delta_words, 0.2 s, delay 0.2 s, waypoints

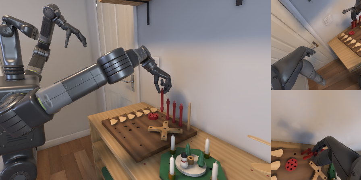R 134 242 819, 0 100 0, 100 0 3, 10, tips 15 33 124, 24 57 126, 6 57 125, -9 41 58, -21 40 53. L -377 -15 1046, 0 100 -1, -86 0 -52, 96, tips 15 12 123, 21 -106 124, 4 -106 125, -13 -107 122, -28 -104 102. Base. Camera 437, -1 27 96, 100 4 0

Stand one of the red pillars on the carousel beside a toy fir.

R right 11 up 14 near 105 tipaway 0 close 10t501511496i499494498m500495498r500500500l500501499 L right 0 tipaway 0 B500500500
